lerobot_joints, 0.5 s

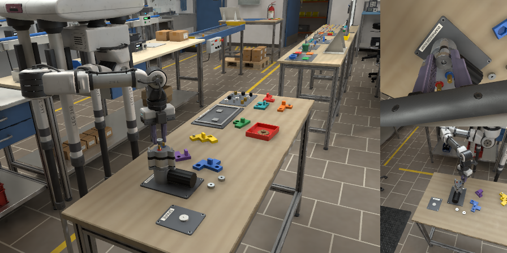R joints 82 97 -86 140 98 -88 82, 542 -66 144, -1 -1 -100, 42 91 -1, 23. Torso joints 673. Base. Camera 1315 -789 628, -60 70 -39, 76 64 -4
{"j1.pos": 82.3, "j2.pos": 97.2, "j3.pos": -86.1, "j4.pos": 139.7, "j5.pos": 98.1, "j6.pos": -87.9, "j7.pos": 82.1, "grip.pos": 21, "t1.pos": 672.8, "forward.pos": 0.0, "left.pos": 0.0, "turn_left.pos": 0.0}

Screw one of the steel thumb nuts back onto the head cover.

{"j1.pos": 82.5, "j2.pos": 101.1, "j3.pos": -87.4, "j4.pos": 139.7, "j5.pos": 99.1, "j6.pos": -83.6, "j7.pos": 137.6, "grip.pos": 18, "t1.pos": 672.5, "forward.pos": 0.0, "left.pos": -0.2, "turn_left.pos": 0.0}
